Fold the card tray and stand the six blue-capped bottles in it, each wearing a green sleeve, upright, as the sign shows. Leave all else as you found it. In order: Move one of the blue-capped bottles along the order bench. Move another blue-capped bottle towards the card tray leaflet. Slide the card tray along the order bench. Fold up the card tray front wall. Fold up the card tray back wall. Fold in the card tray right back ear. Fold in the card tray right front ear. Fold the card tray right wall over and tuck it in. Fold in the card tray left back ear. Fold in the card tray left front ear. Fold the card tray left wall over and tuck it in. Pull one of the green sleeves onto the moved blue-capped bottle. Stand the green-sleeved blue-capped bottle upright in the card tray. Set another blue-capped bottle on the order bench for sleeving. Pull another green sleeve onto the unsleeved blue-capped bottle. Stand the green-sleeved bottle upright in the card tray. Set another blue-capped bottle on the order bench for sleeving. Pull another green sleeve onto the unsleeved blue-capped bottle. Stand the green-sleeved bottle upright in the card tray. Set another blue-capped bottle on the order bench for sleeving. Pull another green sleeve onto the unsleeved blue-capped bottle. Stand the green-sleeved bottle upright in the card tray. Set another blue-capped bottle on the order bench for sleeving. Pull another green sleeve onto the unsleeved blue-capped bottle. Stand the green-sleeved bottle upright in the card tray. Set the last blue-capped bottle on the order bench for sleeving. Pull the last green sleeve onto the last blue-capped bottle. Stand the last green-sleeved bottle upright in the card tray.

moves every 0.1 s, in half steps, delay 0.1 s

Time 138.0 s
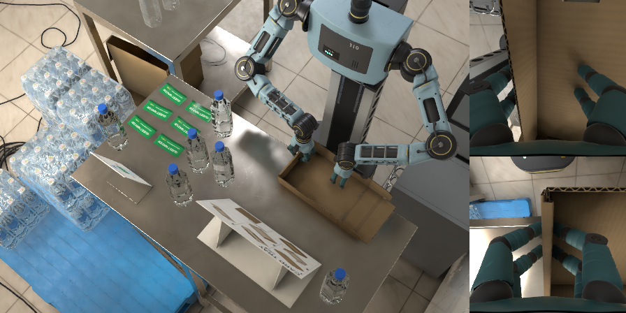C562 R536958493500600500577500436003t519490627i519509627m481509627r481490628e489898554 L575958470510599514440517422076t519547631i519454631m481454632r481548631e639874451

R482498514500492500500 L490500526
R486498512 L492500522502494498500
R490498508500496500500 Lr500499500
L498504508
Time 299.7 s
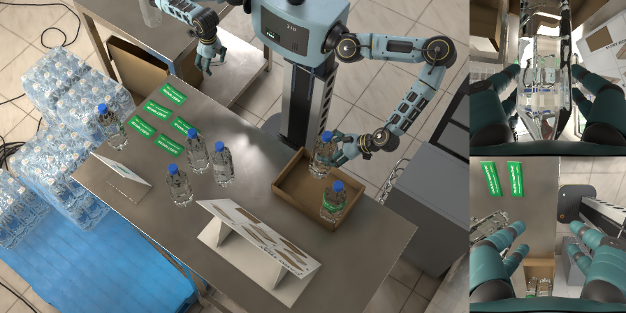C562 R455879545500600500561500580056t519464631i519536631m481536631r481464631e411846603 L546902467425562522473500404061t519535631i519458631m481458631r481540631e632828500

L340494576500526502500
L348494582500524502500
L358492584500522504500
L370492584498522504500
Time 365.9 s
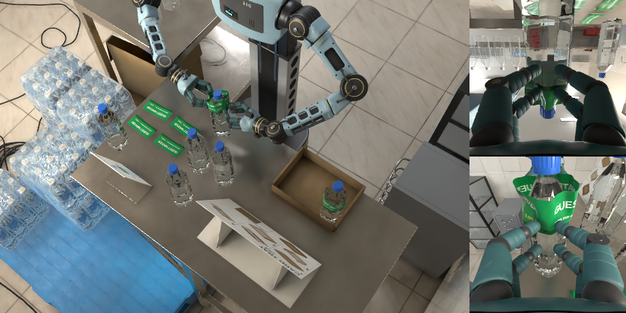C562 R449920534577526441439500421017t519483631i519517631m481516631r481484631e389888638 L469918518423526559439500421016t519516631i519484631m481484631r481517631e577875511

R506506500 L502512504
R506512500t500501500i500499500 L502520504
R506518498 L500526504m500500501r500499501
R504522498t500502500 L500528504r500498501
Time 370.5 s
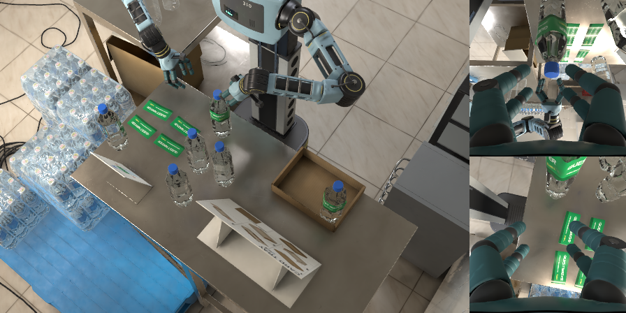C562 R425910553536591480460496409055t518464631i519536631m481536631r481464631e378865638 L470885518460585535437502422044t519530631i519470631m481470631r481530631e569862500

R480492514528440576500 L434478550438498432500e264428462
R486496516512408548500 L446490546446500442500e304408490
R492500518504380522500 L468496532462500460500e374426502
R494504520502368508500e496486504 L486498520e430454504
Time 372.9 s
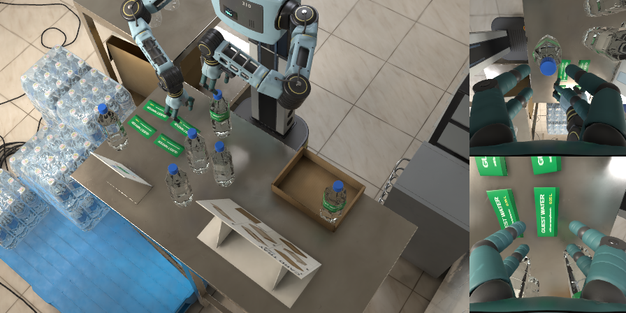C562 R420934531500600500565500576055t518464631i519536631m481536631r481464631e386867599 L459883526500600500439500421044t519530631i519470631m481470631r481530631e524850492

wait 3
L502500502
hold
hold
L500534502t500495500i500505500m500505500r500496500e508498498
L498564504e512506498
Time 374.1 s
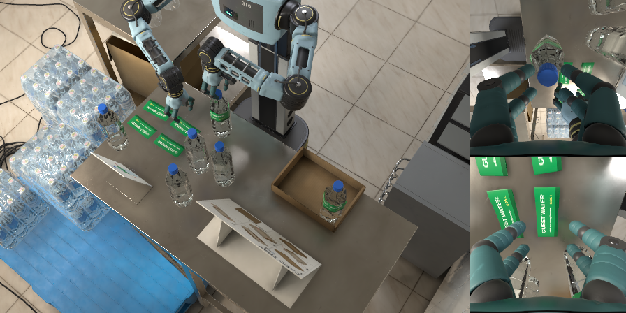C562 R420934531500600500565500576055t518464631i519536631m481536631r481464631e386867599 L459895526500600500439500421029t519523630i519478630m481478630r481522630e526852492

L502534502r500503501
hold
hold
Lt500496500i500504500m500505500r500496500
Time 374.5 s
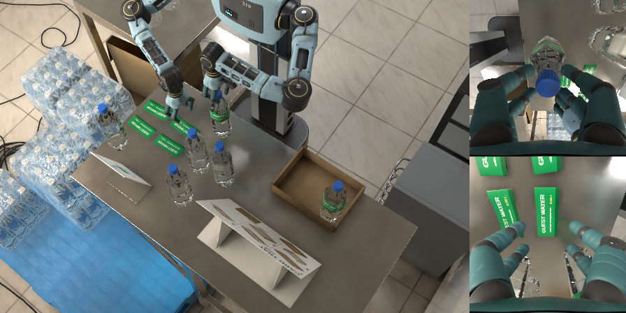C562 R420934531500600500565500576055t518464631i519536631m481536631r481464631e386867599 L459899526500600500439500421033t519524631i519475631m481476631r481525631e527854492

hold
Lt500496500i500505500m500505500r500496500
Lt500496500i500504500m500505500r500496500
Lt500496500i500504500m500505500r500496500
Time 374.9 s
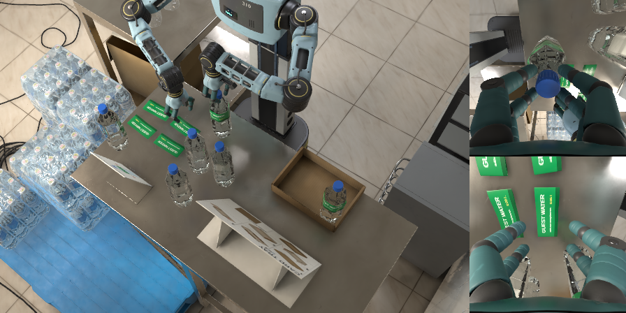C562 R420934531500600500565500576055t518464631i519536631m481536631r481464631e386867599 L459899526500600500439500421024t519520631i519480631m481481631r481521631e527854492

Lt500496500i500504500m500505500r500496500
Lt500496500i500504500m500505500r500496500
Lt500496500i500504500m500505500r500496500
Lt500496500i500504500m500505500r500496500
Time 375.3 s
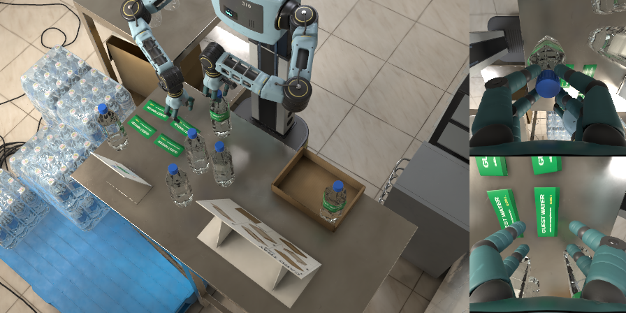C562 R420934531500600500565500576055t518464631i519536631m481536631r481464631e386867599 L459899526500600500439500421014t519514631i519485631m481486631r481516631e527854492

Lt500496500i500504500m500499500r500496500
Lt500496500i500504500r500501500
Lt500501500i500504500r500501500
Lt499500500i500501500m500502499r500499500
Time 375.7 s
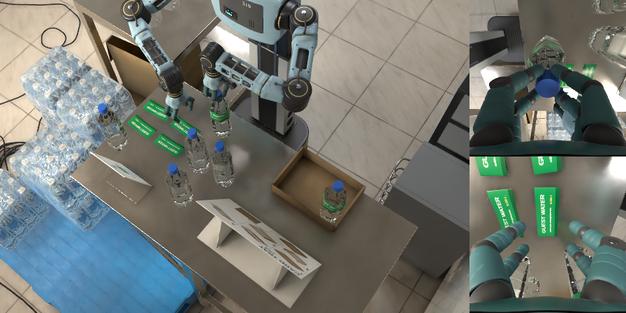C562 R420934531500600500565500576055t518464631i519536631m481536631r481464631e386867599 L459899526500600500439500421007t519511631i519488631m481486631r481515631e527854492

Lt499488495i500517492m500520491r500480492
Lt500476487i500533478m500536478r500465479
Lt500477486i500533476m500536476r500465476
Lt500483490i500526482m500531480r500469480
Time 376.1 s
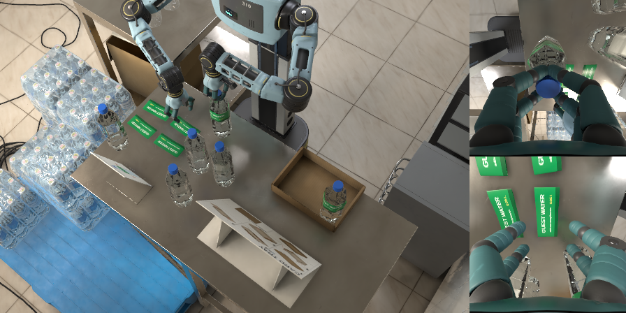C562 R420934531500600500565500576055t518464631i519536631m481536631r481464631e386867599 L459899526500600500439500421000t520505628i519494629m481491630r481511630e527854492

hold
Lt499485491
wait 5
L502496502
hold
hold
L502478502
L502460502
L500442502t499483490i500528480m500531478r500468478
L502434502t499481488i500531476m500535474r500464474e496460498
Re500496498 L508424498t499478485i500534472m500537470r500461470e504448498
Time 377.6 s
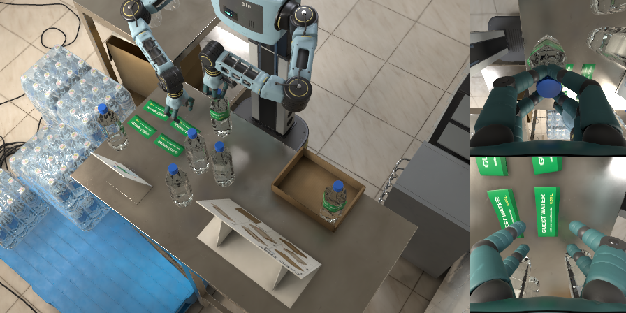C562 R420934531500600500565500576055t518464631i519536631m481536631r481464631e386867599 L459894526500600500439500421000t520505628i519494629m481492630r481511630e526851492

L518422492t498477484i500535470m500538468r500460468e516448496
L538426478e538448496
L556434466e562450496
L574444454e590460496
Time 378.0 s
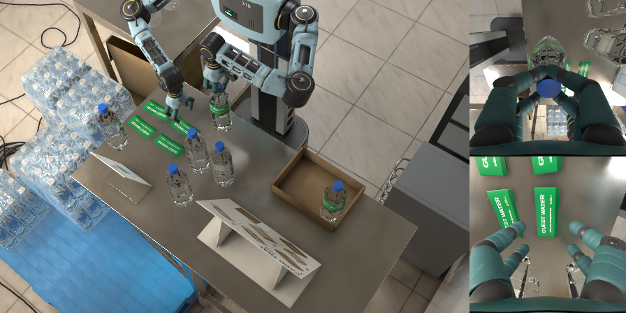C562 R420934531500600500565500576055t518464631i519536631m481536631r481464631e386866598 L461885524500600500439500421000t520504628i519494629m481493629r481510630e528845491

L588452446e606474500
L600460438e614488508
L608468432e624498516
L616474428500500498500
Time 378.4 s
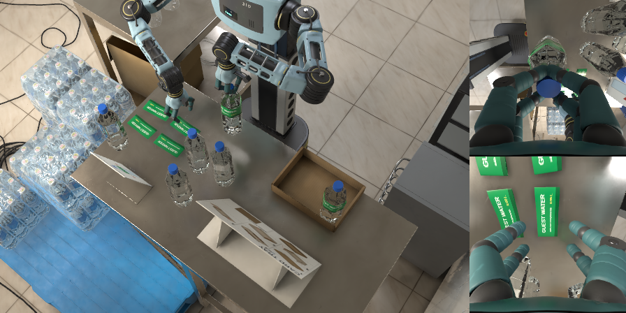C562 R420934531500600500565500576055t518464631i519536631m481536631r481464631e386866598 L473878516499600500439500421000t520504627i519494629m481493629r481510630e544840491

L622478424
L626482420
L630486418500500498500
L634490416
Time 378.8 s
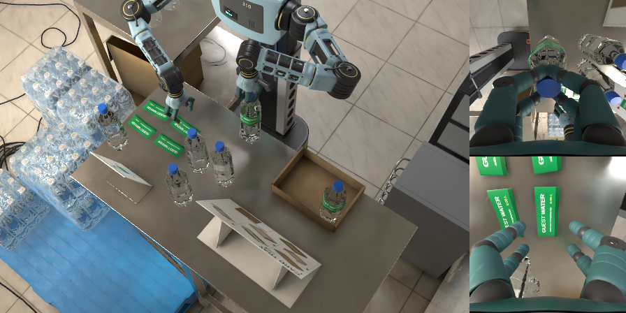C562 R420934531500600500565500576055t518464631i519536631m481536631r481464631e386866598 L494875503499600500439500421000t520504627i519494629m481493629r481510630e570842499

L636492416
L636496414
L636496414
L634498414
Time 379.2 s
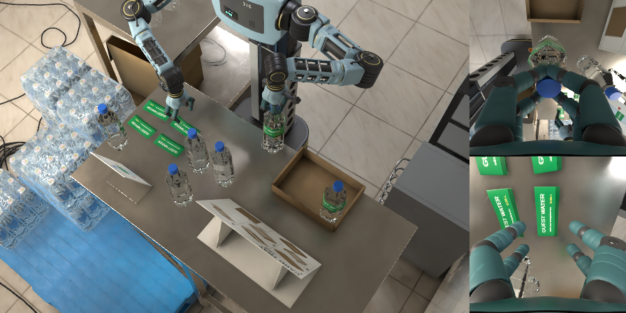C562 R420934531500600500565500576055t518464631i519536631m481536631r481464631e386866598 L512875491499600501439500421000t520504627i519494629m481493629r481510630e583843508

L634500416
L632502418
L630502420
L626502422
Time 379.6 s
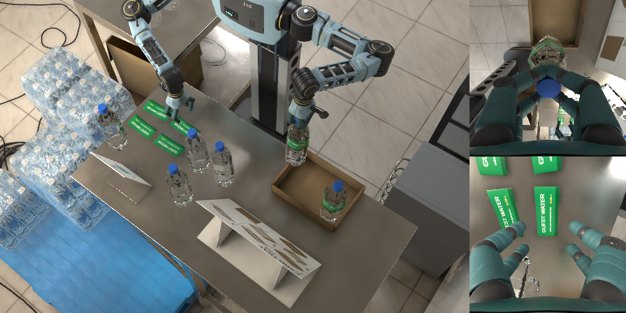C562 R420934531500600500565500576055t518464631i519536631m481536631r481464631e386866599 L532876477499600501439500421000t520504627i519494629m481493629r481510630e593844518

L622502424
L614504428
L608504432e504506502
L600504438498500500500
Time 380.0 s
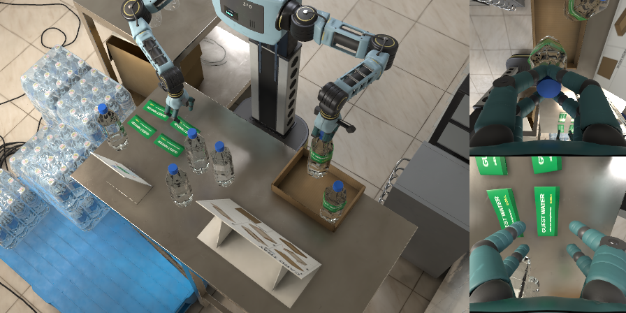C562 R420934531500600500565500576055t518464631i519536631m481536631r481464631e386866599 L551877465500600501439500421000t520504627i519494629m481493629r481510630e596844523

L594504444
L582506452
L570508458
L548504474
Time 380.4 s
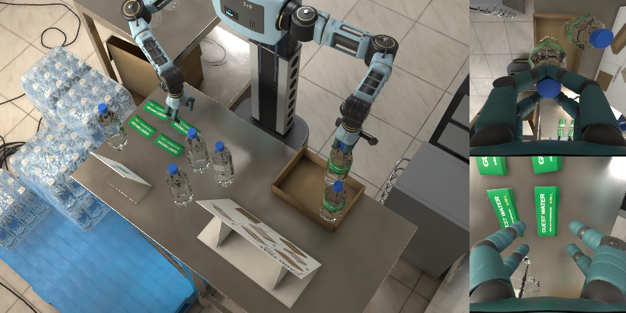C562 R420934531500600500565500576055t518464631i519536631m481536631r481464631e386866599 L566879455499600501439500421000t520504627i519494629m481493629r481510630e596844523

L528504488
L510516498
L502534502
L500550504
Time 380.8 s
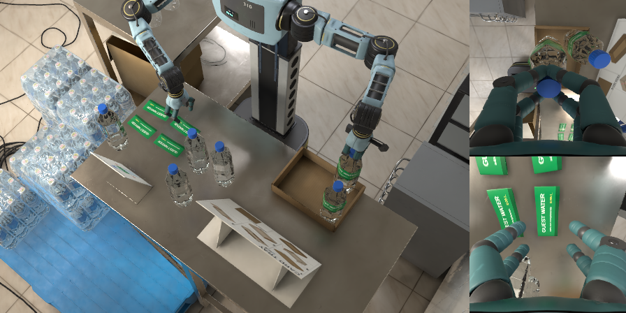C562 R420934531500600500565500576055t518464631i519536631m481536631r481464631e386866599 L573881451499600500439500421000t520504627i519494629m481493629r481510630e596844523

L500558504
L504552502
L506540500
L506532498
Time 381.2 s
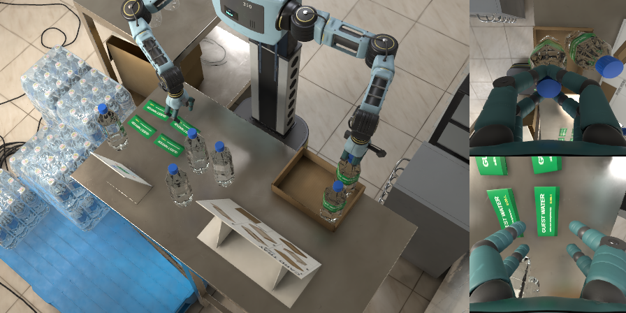C562 R420934531500600500565500576055t518464631i519536631m481536631r481464631e386866599 L573892451500600500439500421000t520504627i519494629m481493629r481510630e596844524

L506526496
L504520498
L502514500
L500508504
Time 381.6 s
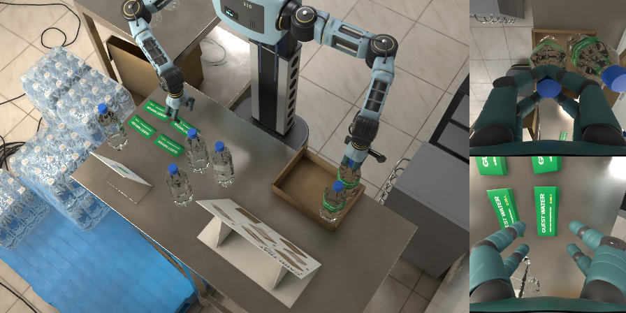C562 R420934531500600500565500576055t518464631i519536631m481536631r481464631e386866599 L574897450500600500439500421000t520504627i519494629m481493629r481510630e596844523

L498504506
L498500506
hold
hold
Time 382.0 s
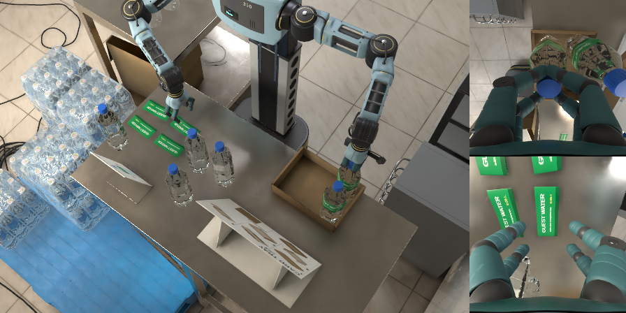C562 R420934531500600500565500576055t518464631i519536631m481536631r481464631e386866599 L574898449500600500439500421000t520504627i519494628m481493629r481510630e596844523

hold
L500492502
L500492504
hold
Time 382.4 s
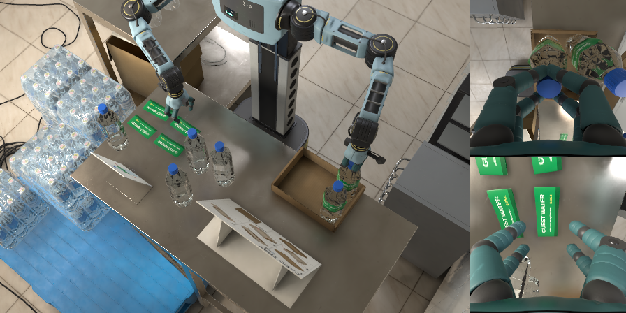C562 R420934531500600500565500576055t518464631i519536631m481536631r481464631e386867598 L574898449500600500439500421000t520504627i519494628m481493629r481510630e596844523

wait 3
Lt499479485
Li500534470
Lt499480485i500533470
L498496504t499481486i500532471m500537470
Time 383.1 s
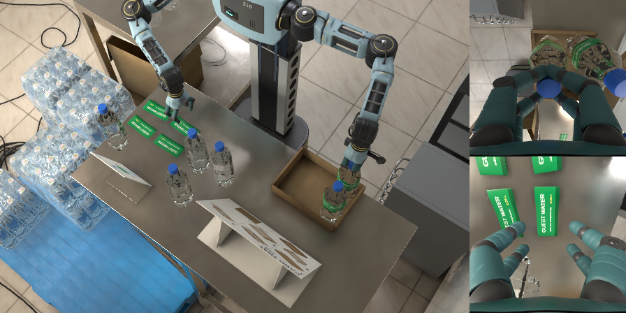C562 R420934531500600500565500576055t518464631i519536631m481536631r481464631e386866599 L574898449500600500439500421000t520504627i519494628m481493629r481510630e596844523

Lt499490492i500522482m500527481r500470480
Lt499508500i500499497m500504496r500492495
Lt499522504i500481503m500485502r500511501
Lt499524505i500477504m500482502r500514501
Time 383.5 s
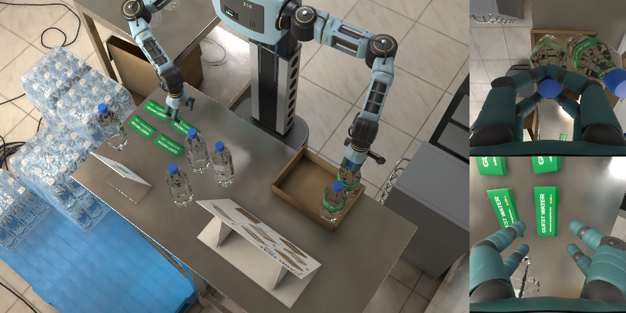C562 R420934531500600500565500576055t518464631i519536631m481536631r481464631e386866599 L574899449500600500439500421000t520507626i519493627m481492629r481511629e596844523

Lt499519504i500479504m500482502r500515502
L500498504t499505501i500489502m500488501r500508501
Lt499498500i500499500m500497500r500502500
Li500503500m500501500
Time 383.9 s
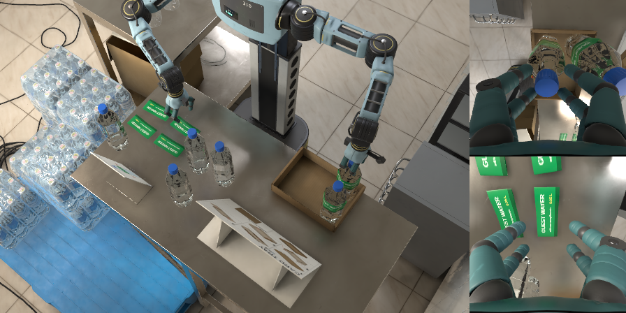C562 R420934531500600500565500576055t518464631i519536631m481536631r481464631e386867598 L574898449500600500439500421041t519528631i519471632m481474631r481524631e596844523

Lt500497500i500504500m500503500r500499500
Li500503500
hold
L500498504t500499500
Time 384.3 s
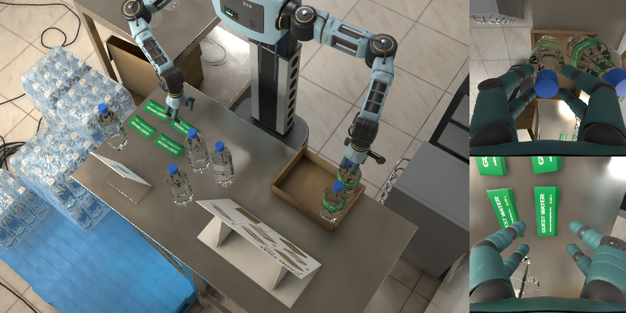C562 R420934531500600500565500576055t518464631i519536631m481536631r481464631e386867598 L574898449500600500439500421032t519524631i519476631m481477631r481523631e596844523

Li500501500
Lt500499500
Lt500499500i500502499
hold
Li500501500
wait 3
L498498504
hold
L498498506
hold
hold
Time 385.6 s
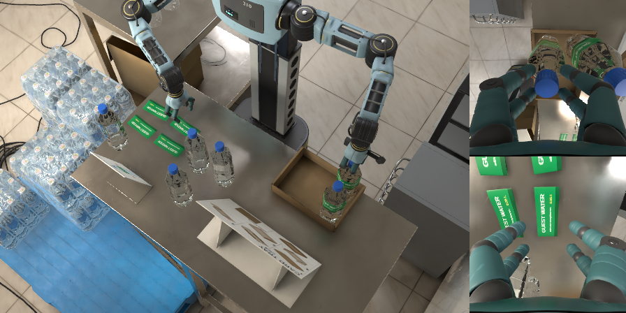C562 R420934531500600500565500576055t518464631i519536631m481536631r481464631e386867598 L574898450500600500439500421030t519523631i519477631m481477631r481523631e596844523

hold
L500480504t500505500i500495500m500495500r500505500
L500460504
L500442504
L496434504t500503500i500496500m500496500r500504500
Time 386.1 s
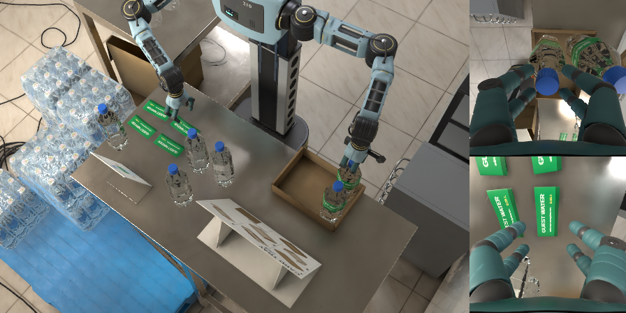C562 R420934531500600500565500576055t518464631i519536631m481536631r481464631e386867598 L574895450500600500439500421038t519527631i519473631m481473631r481527631e596844523

L476438508
L450448512
L418460518
L394470524
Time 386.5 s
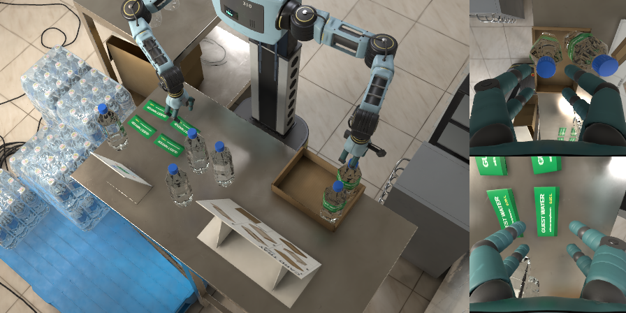C562 R420934531500600500565500576055t518464631i519536631m481536631r481464631e386867598 L571887450500600500439499421043t519529631i519470631m481471631r481529631e595844522

L374478528
L358482532
L346484534502500500500
L338486538
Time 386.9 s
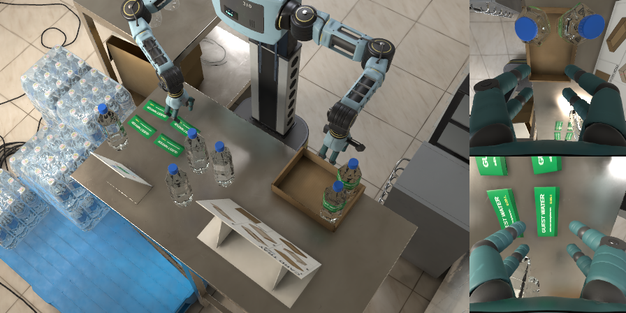C562 R420934531500600500565500576055t518464631i519536631m481536631r481464631e386867598 L553883453500600499439500421043t519530631i519470631m481470631r481530631e592844518

L330488538
L324490540500500500500
Re502500496 L320492540e404504426
L320492542
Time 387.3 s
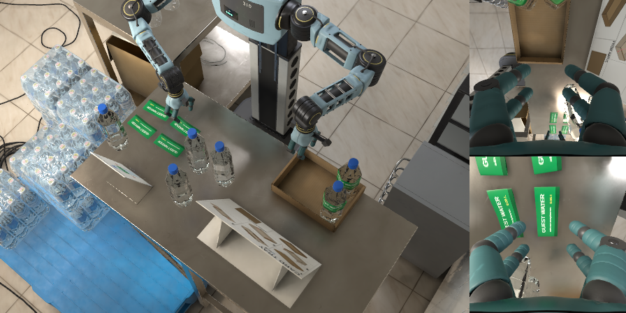C562 R420934531500600500565500576055t518464631i519536631m481536631r481464631e386866598 L527881458501600500439501421043t519530631i519470631m481470631r481530631e583846507

L322494540
L326496540
L332498538
L338500536
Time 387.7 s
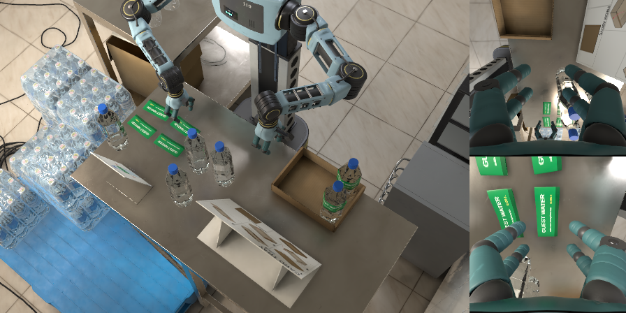C562 R420934531500600500565500576055t518464631i519536631m481536631r481464631e386866598 L500881463501600500439501421043t519530631i519470631m481470631r481530631e565846496

L350502534
L362506532
L378510528
L398514524
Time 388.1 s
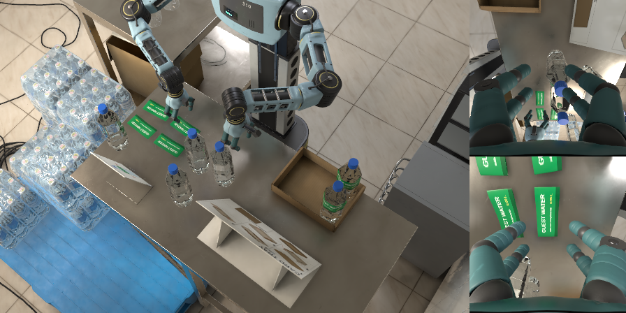C562 R420934531500600500565500576055t518464631i519536631m481536631r481464631e386866598 L476881468501600501439501421043t519530631i519470631m481470631r481530631e546846491

L432512516498498502500
L464508510
hold
hold
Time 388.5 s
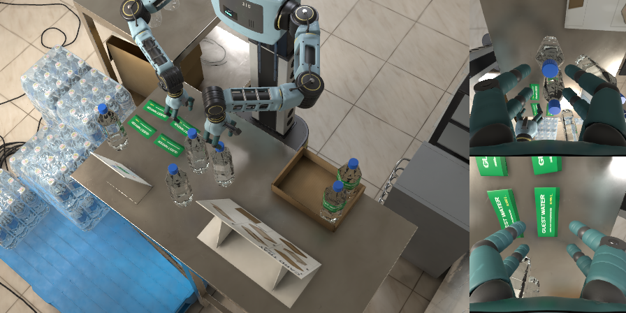C562 R420934531500600500565500576055t518464631i519536631m481536631r481464631e386866598 L462883471501600501439501421043t519530631i519470631m481470631r481530631e534846491

L500500502
hold
L500504502t500495500i500505500m500505500r500495500
L498530502t500492499i500513498m500512498r500488498
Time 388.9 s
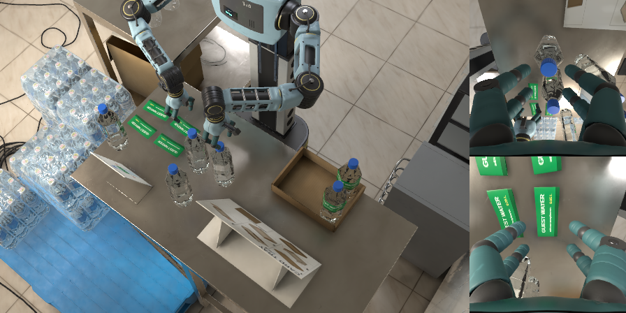C562 R420934531500600500565500576055t518464631i519536631m481536631r481464631e386866598 L462883471500600500440500420043t519529631i519470631m481470631r481530631e534846491

L496558504t500496500i500504500m500504500r500496500
L496570504t500490497i500515495m500515496r500485496
L498566504t500501501i500497501m500497501r500503501
L500556502t500503501i500496501m500496501r500504501
